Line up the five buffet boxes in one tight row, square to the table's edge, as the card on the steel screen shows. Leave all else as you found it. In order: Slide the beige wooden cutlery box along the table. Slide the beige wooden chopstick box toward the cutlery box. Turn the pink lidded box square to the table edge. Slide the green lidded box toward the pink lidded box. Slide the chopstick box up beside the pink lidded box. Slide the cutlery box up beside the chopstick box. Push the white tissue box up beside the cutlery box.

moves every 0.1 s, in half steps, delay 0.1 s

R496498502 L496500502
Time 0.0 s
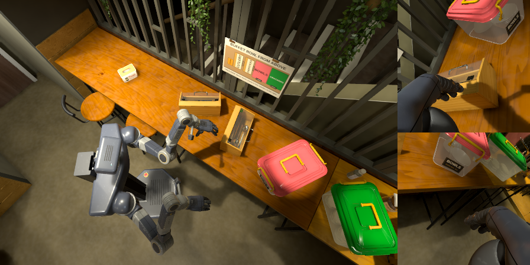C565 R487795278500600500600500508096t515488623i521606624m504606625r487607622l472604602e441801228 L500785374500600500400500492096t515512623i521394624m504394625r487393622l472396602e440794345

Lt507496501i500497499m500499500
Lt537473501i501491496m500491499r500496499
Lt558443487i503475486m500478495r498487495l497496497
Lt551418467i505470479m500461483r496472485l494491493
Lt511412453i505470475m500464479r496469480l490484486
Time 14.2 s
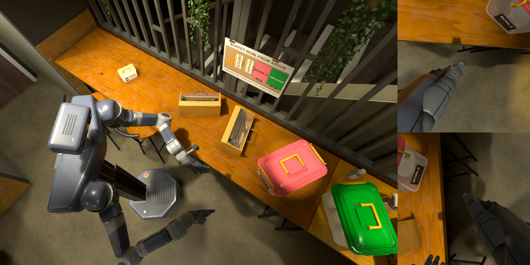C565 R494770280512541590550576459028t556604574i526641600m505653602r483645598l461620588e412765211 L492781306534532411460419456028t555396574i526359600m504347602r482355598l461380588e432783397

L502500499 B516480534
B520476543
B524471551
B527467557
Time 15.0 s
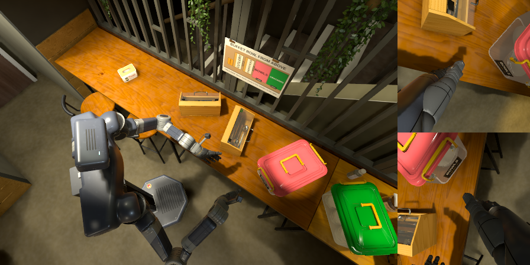C565 R527770302484541590560576476028t556604574i526641600m505653602r483645598l461620588e466765211 L517781326560532426476419446028t555396574i526359600m504347602r482355598l461380588e432783395

B538456580
B538455581
B539455581
R494498501500500500500 L494498501500502500500 B538456580
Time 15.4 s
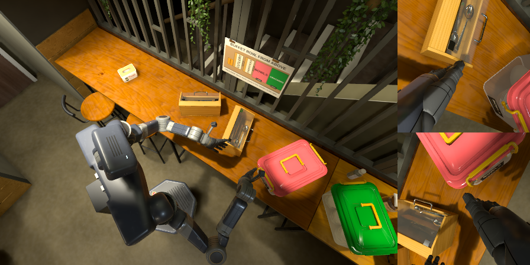C565 R547770326462541583564576492028t556604574i526641600m505653602r483645598l461620588e509765223 L531781347576532443490419442028t555396574i526359600m504347602r482355598l461380588e432783393

B537457578
L495498503500500500500 B535459575
B534461571
B531463565
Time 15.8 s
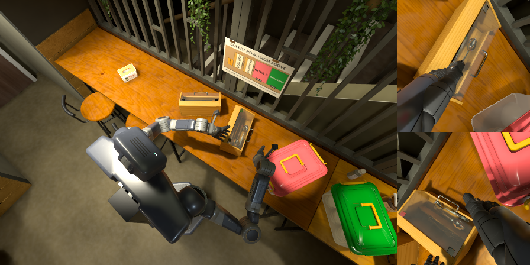C565 R561770357442541571564576509028t556604574i526641600m505653602r483645598l461620588e556765251 L540781373587532464505419441028t555396574i526359600m504347602r482355598l461380588e432783391

B528466559
B524471552
B521475545
R493496499 B516479537
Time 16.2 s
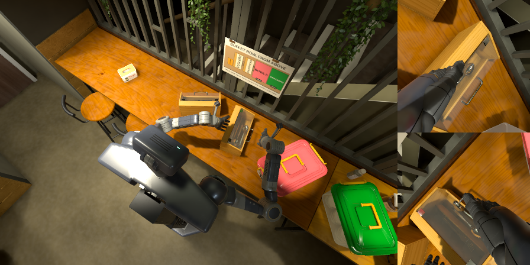C565 R566770375432541561562577518028t556604574i526641600m505653602r483645598l461620588e574765267 L543781388592532477514419442028t555396574i526359600m504347602r482355598l461380588e433783390

B512484528
B508489519
B505495510
hold
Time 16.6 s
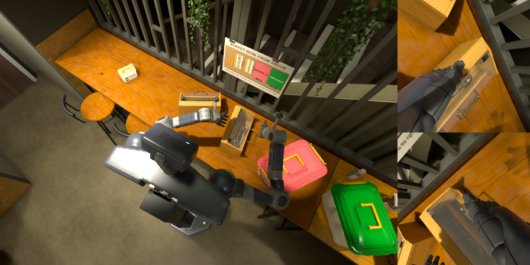C565 R567770385428541556560576523028t556604574i526641600m505653602r483645598l461620588e584765279 L543781396593532484518419444028t555396574i526359600m504347602r482355598l461380588e433783390

hold
hold
hold
hold
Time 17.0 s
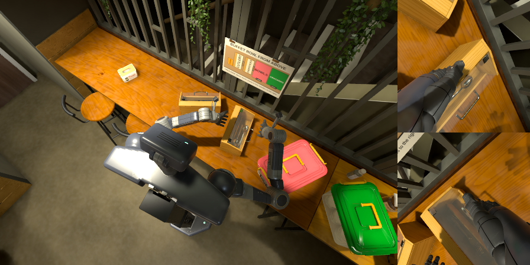C565 R566770385428541556561576523028t556604574i526641600m505653602r483645598l461620588e585765280 L542781396593532484518419444028t555396574i526359600m504347602r482355598l461380588e433783390

hold
hold
hold
hold
